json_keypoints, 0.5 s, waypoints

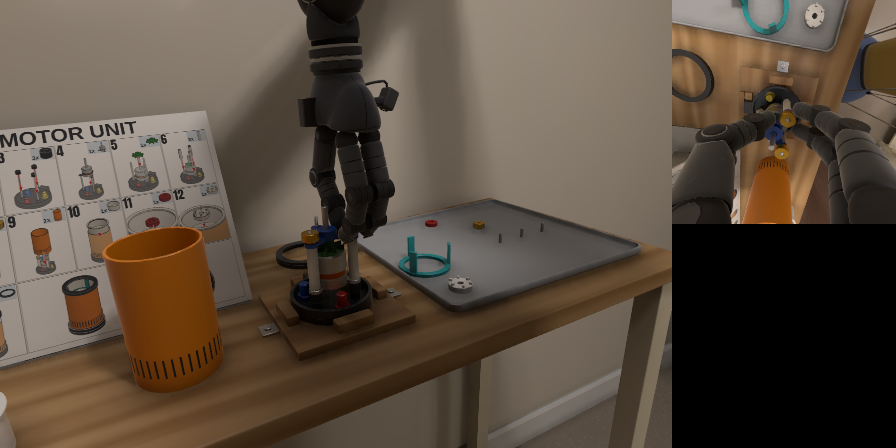R 531 -71 131, -1 0 -100, -96 27 1, 21, tips 0 -22 177, 15 21 178, -15 22 178. Base. Camera 163 308 307, 68 -66 -32, -71 -70 -7
{"arm": {"points": [531.8, -70.2, 250.7, 550.6, -76.1, 130.6, 511.1, -65.2, 130.8], "thumb": [0.0, -22.2, 176.6], "index": [15.2, 20.7, 177.9], "middle": [-15.2, 21.8, 177.7]}, "base": [0.0, 0.0, 0.000]}

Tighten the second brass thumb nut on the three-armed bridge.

{"arm": {"points": [531.6, -70.6, 250.6, 544.5, -74.9, 130.5, 516.9, -67.3, 130.7], "thumb": [0.0, -12.9, 176.6], "index": [15.2, 20.1, 178.2], "middle": [-15.2, 14.5, 177.8]}}
